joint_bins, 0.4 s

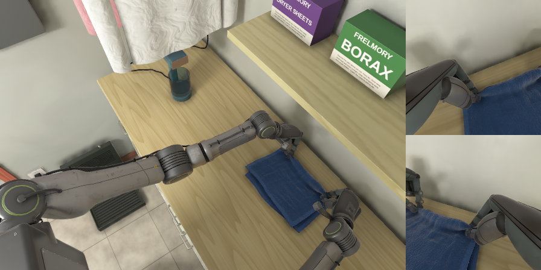R joints 59 2 34 36 -38 1, 920 -2 34, 13 50 -85, 97 10 21, 0, tips 21 41 148, 20 60 149, 8 54 75, -12 51 67, -26 50 61. L joints 57 13 43 21 -59 15, 916 204 35, 3 -27 -96, -100 -10 0, 0, tips 18 -42 149, 20 -60 149, 7 -54 74, -12 -51 67, -26 -50 61. Torso joints 786. Camera 384 -138 1048, 23 49 -84, 87 -49 -5

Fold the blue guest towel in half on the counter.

126 128 133 126 126 130 0 128 128 128 128 128 128 128 128 128 128 128 128 128 128 128 127 128 131 127 126 129 0 128 128 128 128 128 128 128 128 128 128 128 128 128 128 128 128
